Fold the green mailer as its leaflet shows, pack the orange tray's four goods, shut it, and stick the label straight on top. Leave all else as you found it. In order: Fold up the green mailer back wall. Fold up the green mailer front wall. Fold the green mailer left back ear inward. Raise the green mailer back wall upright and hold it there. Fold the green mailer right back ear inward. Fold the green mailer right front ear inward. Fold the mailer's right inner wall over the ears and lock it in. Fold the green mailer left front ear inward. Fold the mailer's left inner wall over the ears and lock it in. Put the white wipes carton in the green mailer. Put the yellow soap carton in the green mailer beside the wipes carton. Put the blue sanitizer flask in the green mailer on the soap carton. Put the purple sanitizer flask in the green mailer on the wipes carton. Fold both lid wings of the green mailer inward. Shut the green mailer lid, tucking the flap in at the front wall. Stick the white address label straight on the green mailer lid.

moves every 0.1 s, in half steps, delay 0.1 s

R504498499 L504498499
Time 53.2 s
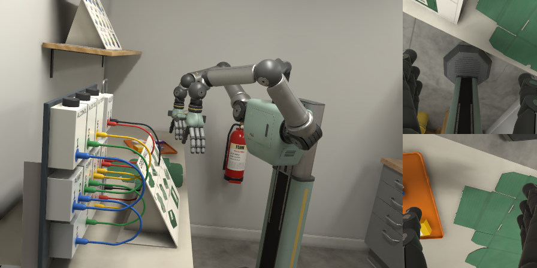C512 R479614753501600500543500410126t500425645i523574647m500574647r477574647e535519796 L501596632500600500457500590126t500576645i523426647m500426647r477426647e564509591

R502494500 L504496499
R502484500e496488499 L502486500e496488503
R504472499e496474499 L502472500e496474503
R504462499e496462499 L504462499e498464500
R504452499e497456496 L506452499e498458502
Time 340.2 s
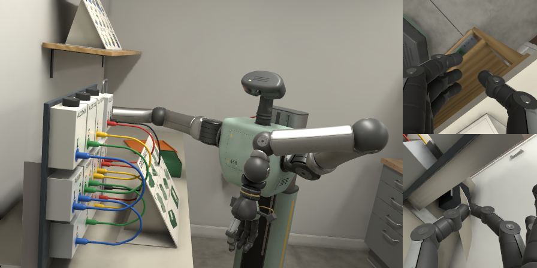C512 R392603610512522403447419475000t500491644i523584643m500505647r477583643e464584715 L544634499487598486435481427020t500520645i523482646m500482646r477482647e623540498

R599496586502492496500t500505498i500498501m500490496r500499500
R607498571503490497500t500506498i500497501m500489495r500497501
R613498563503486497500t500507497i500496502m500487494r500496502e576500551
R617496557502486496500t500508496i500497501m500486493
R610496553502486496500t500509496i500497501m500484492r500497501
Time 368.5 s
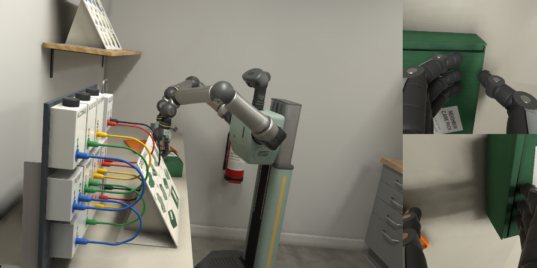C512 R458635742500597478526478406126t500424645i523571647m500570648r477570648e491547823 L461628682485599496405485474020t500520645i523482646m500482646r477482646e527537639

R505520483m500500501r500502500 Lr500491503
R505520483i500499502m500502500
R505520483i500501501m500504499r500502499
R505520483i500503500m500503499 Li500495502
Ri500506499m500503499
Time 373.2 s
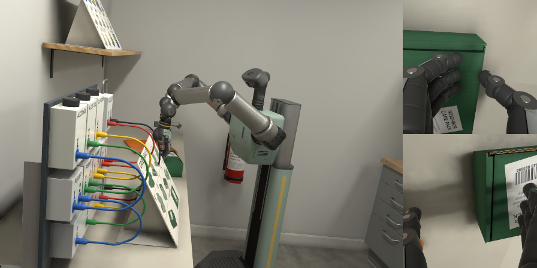C512 R464628738504598483526482405126t500424645i523574647m500574647r477575646e491543818 L461628682486599496405485474020t500520645i523482646m500482646r477482646e528537639

hold
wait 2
Ri500505498r500504498
Ri500514493r500513493
Ri500514493r500523487
Ri500521487r500518489
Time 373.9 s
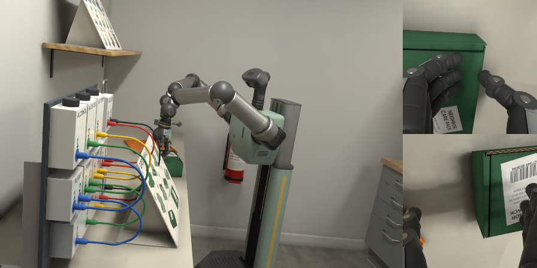C512 R464628738504598483526482405126t500424645i523579644m500574647r477579644e491543818 L461628682486599496405485474020t500520645i523482646m500482646r477482646e528537639

Ri500518487r500513491
Ri500511492r500509493
Ri500504496
hold
R503498499t500502500i500502498m500498500
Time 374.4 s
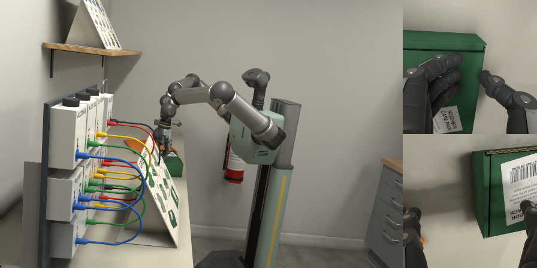C512 R464628738504598483526482405126t500424645i523601631m500574647r477602630e491543818 L461628682486599496405485474020t500520645i523482646m500482646r477482646e528537639

R511496497503508499500t500505500m500495500
R521494494504516499500t500508500m500492500
R526492491504518499500t500510500m500490500
R526492489504518499500t500510500m500490500
R524494489504518499500t500508500m500490500
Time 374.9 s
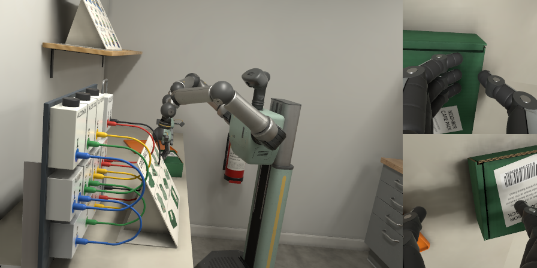C512 R468626737502599485515485402112t500434646i523603629m500563647r477603629e491541817 L461628682486599496405485474020t500520645i523482646m500482646r477482646e528537639

R520496490507518498500t500507499m500490499
R518496491507518498500t500506499m500489500e500486481
R518496491504518499500t500506499m500489500e501486484
R516496490504518499500t500507500m500489496
R514496490504518499500t500508500m500488491
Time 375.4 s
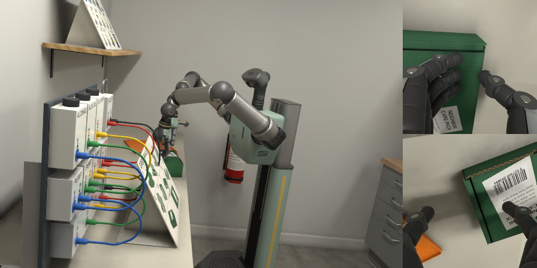C512 R473625734501599490497490401086t500444645i523603629m500547646r477603629e491538813 L461628682486599496405485474020t500520645i523482646m500482646r477482647e527537639

R514498490504518499500t500509500m500489487
R512500489504518499500t500509497m500490488
R510500488504518499500t500509494m500491492
R509498490504518499500t500509491m500496497 Lr500491503
R509498490505518497500t500509489m500497499e505482477 Lm500495503
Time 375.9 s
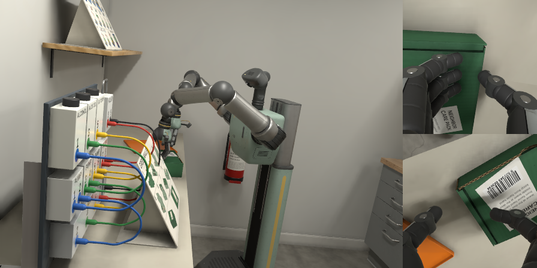C512 R476624732500600494480494402055t500457642i523603629m500529631r477603629e490537808 L461628682486599496405485474020t500520645i523482646m500482646r477482646e527537639

R507500490505518497500t500509489m500496500e510474474
R506498489504518499500t500509492e506480475
R506500489504518499500t500508496 Li500496502
R505500491504518499500t500497504i500499501m500497499r500499501
R505500491504516499500t500495502i500500501m500499500r500499500 Lr500492503
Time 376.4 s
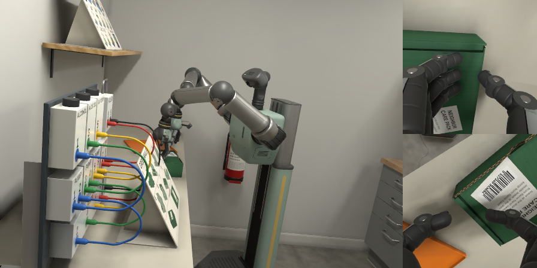C512 R478624730500600498463499407037t500471628i523603629m500525631r477603629e491533802 L461628682486599496405485474020t500520645i523482647m500482647r477482647e527537640

R503504490503510499500t500499499
R499512489t500503498 Li500496502
R495520488500502500500
R493524489i500501499 Lm500495502
R496516492t500502500
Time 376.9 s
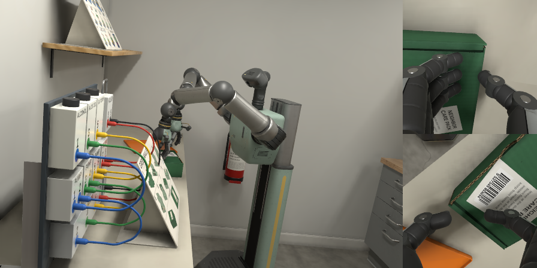C512 R478627727501600500457500410038t500469629i523601630m500525630r477598633e489535798 L461627682486599496405485474020t500520645i523482647m500482647r477482647e527537640

Rt500504499i500500499m500496499r500504497
Rt500502500i500501499m500501500r500505496
Rt500502500i500503497m500501500
R498500499500502500500i500503498
R495508494495514503500i500504496
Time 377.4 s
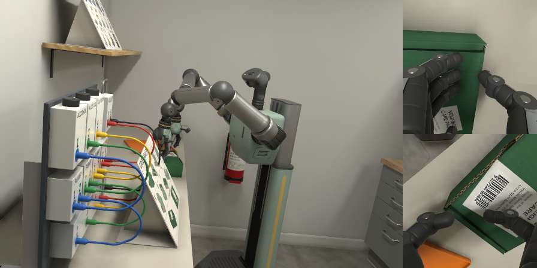C512 R478629726500600500457500410035t500472629i523600631m500524630r477601630e489535797 L461627682486599496405485474020t500520645i523482647m500482647r477482647e527537640

R494514492492526506500i500502498
R495516494494520505500
R499516497 Lm500495501r500491502
R501514498 Li500496501
R501510498
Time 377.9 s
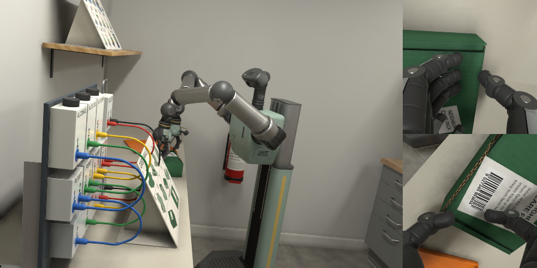C512 R477632725497600496445495416035t500473629i523603629m500525630r477602630e487538799 L461628682486599496405485474020t500520645i523482647m500482647r477482647e527537640

hold
Li500496502
Lm500496502r500492503
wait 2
R500502500
hold
R500504500
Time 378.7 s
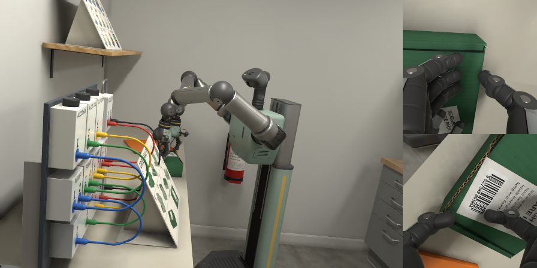C512 R477634725497600496445495416035t500473629i523603629m500525630r477602630e487539799 L461628682486599496405485474020t500520645i523482646m500482646r477482646e527537640

R501504498
R501504498
Lm500496503
R500502500t500501500
hold
Lr500492503
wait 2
R499504497
R499504497501500498500 Lr500491503
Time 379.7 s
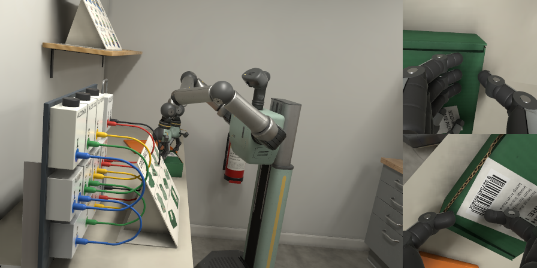C512 R477634725498600496445496416034t500473629i523603629m500525630r477602630e486539798 L461628682486599496405485474020t500520645i523482647m500482647r477482647e527537639

R499504497503500499500 Lm500495502
R499502497 Li500495502
R499502497
R499502496
R497502495
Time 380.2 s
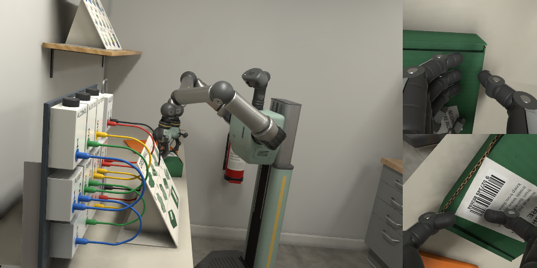C512 R476635725498600498445497416034t500474629i523603629m500525630r477602630e486539797 L461628682486599496405485474020t500520645i523482647m500482647r477482647e527537639

hold
R499502496
R497502495
hold
R497504495m500501501
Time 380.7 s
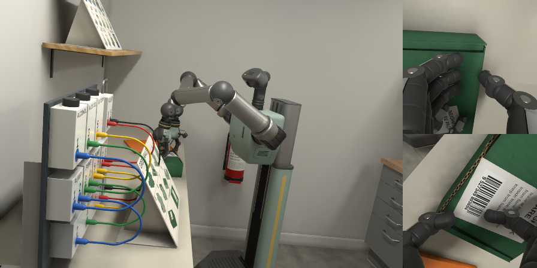C512 R476635724498600498445497416033t500474629i523603629m500524630r477602630e486539796 L461628682486599496405485474020t500520645i523482647m500482647r477482647e527537639

hold
R497502495t500500501
R496502492
hold
R497504495m500502501
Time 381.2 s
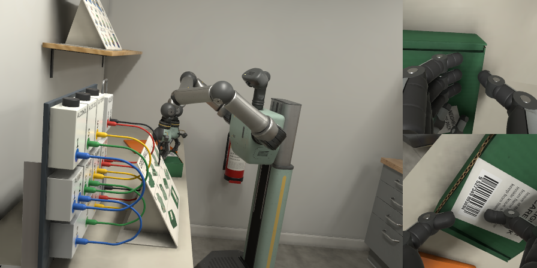C512 R475635723498600498445497416034t500473629i523603629m500524630r477602630e486539795 L461628682486599496405485474020t500520645i523482647m500482647r477482647e527537639

R497504495
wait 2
R499504497
hold
R501500498t500499501m500504501
R503486503496492501500t500494502m500508501
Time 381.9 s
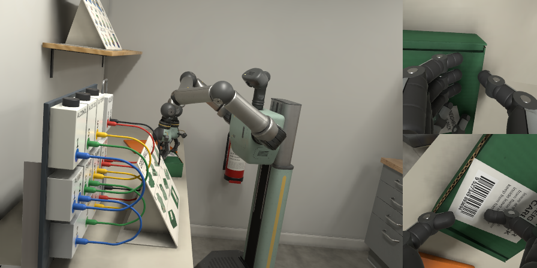C512 R475635722498600498445497416035t500473629i523603629m500525631r477602630e485539794 L461628682486599496405485474020t500520645i523482647m500482647r477482647e527537639

R507470511493482502500t500489504m500513503
R510466509490474505500t500492502m500507502 Lm500495502
R508472502487468508500
R505478497484466510500t500499500m500499500
R505482497485464508500
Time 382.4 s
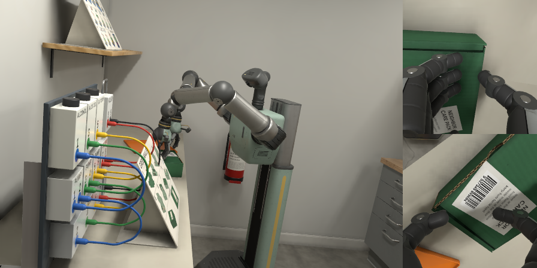C512 R477628723495599488465487407053t500464632i523603629m500535633r477602630e488538803 L461628682486599496405485474020t500520645i523482647m500482647r477482647e527537639

R505484497485464508500
R506486495485466508500e513504538
R506488495487466508500
R506490495487464508500
R503494497485464508500
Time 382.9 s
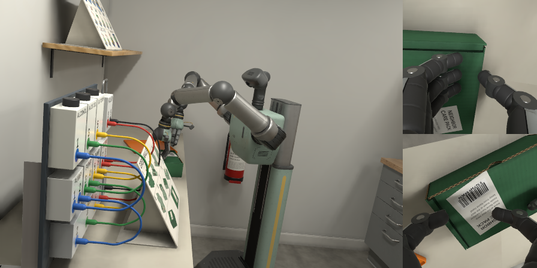C512 R478624722495595471503471404052t500465632i523603629m500534633r477602630e492540816 L461628682486599496405485474020t500520645i523482647m500482647r477482647e527537639

R503496499483466507500
R503498503480472504500
R502502507475480500500
R499510510471488497500
R497516510472494495500
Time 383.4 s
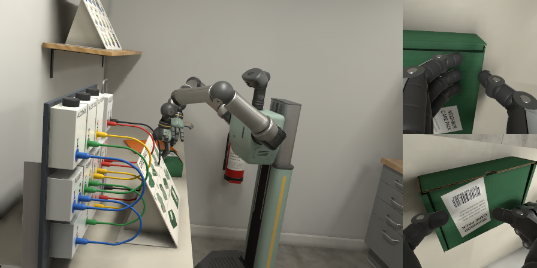C512 R479623723500588453525454415052t500465632i523603629m500534633r477602630e494548828 L461628682486599496405485474020t500520645i523482647m500482647r477482647e527537639

R496512505480498496500
R500504500
hold
hold
hold
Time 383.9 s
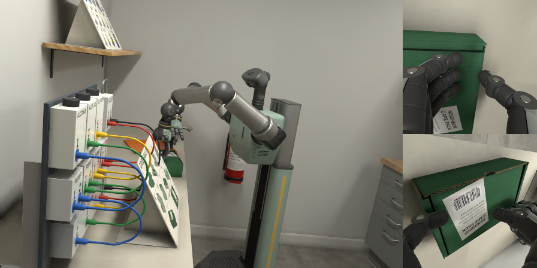C512 R479625723503582443525444421052t500465632i523603629m500534633r477602630e496557837 L461628682486599496405485474020t500520645i523482647m500482647r477482647e528537639

hold
R500502500
R500508500
R501514498502500501500
R501514498
R501512498
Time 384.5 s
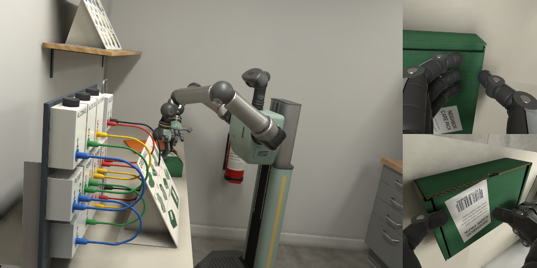C512 R479628724503583444525445420052t500465632i523603629m500534633r477602630e496558837 L461628682486599496405485474020t500520645i523482647m500482647r477482647e527537639

R501512498
R503514499
Rt500498501
hold
Rt500496502
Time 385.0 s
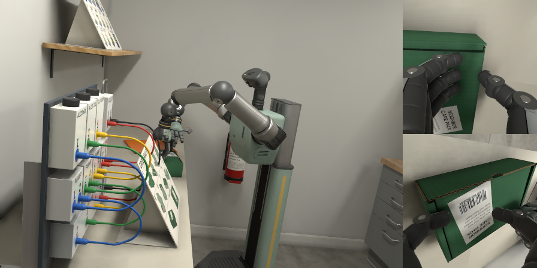C512 R478629724502583444525446420050t500467630i523603629m500534633r477602630e496558837 L461628682486599496405485474020t500520645i523482647m500482647r477482647e527537639

Rt500495503
Rt500494503 Li500496502
hold
R503502499t500493503
R502488501
R503470497t500494503
R506450489492498498500t500499501
